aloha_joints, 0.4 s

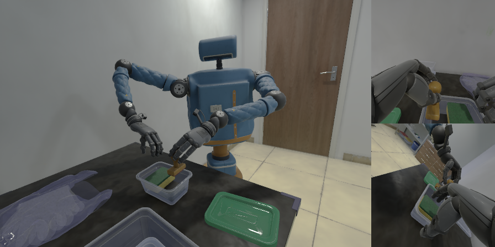R joints 1 118 -30 119 -4 17 80, 408 -412 137, 20 1 -98, 64 76 14, 82, tips 17 -3 123, 28 96 124, 6 96 124, -17 97 121. L joints 81 -10 -92 66 21 -27 106, 540 -303 175, 2 -74 -67, -90 28 -34, 26, tips 16 -22 124, 25 -66 125, 6 -64 125, -14 -58 121. Torso joints 373. Camera 1093 -287 442, -96 5 -28, 8 99 -9
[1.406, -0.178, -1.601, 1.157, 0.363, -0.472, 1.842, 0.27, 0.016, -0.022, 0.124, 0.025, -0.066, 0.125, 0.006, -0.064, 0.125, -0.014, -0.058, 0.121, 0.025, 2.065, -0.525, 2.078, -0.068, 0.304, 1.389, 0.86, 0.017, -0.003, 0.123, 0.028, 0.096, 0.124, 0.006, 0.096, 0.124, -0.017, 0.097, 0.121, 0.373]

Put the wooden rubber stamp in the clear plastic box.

[1.441, -0.239, -1.656, 1.073, 0.440, -0.375, 1.816, 0.12, 0.020, -0.042, 0.119, 0.024, -0.053, 0.121, 0.006, -0.058, 0.123, -0.013, -0.058, 0.121, 0.026, 2.066, -0.525, 2.079, -0.067, 0.304, 1.389, 0.86, 0.016, -0.003, 0.123, 0.028, 0.096, 0.125, 0.006, 0.096, 0.124, -0.017, 0.096, 0.121, 0.373]
